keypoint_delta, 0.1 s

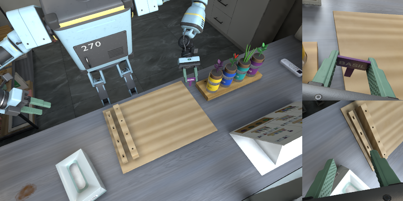R -463 557 383, 53 81 23, 82 -56 9, 56. L 163 737 655, 7 50 -87, -100 -1 -9, 45. Base. Camera 841, -6 81 58, 100 7 0

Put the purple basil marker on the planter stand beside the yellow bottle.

R500500500 L521495536533506500521506516
